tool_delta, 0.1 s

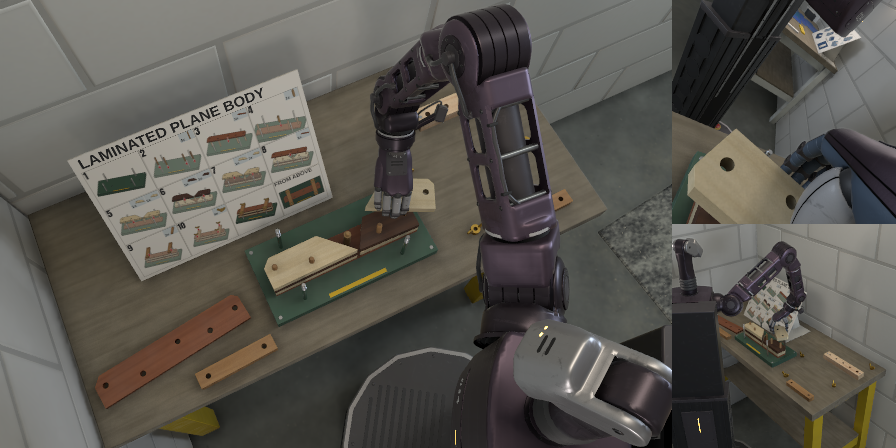R 123 1021 441, -1 100 0, 3 0 -100, 53, tips 12 4 105, 18 70 105, 3 70 105, -11 70 102, -23 67 92. Base. Camera 1177, 1 94 35, 100 -1 0

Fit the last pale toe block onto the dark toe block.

R491510502500500480485t501526497i500484498m500492499r500496500l500500500 B500500500
